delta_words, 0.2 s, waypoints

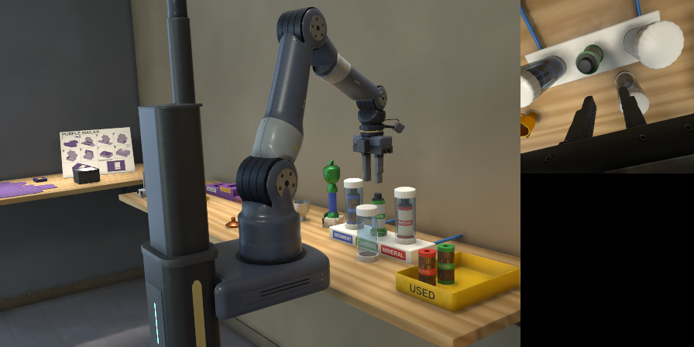R 304 285 1542, 0 100 1, 54 1 -84, 34. Base. Camera 503, -1 16 99, 100 5 0

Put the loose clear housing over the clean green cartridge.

R left 30 down 33 near 60 tipaway 0 open 50 B500501499
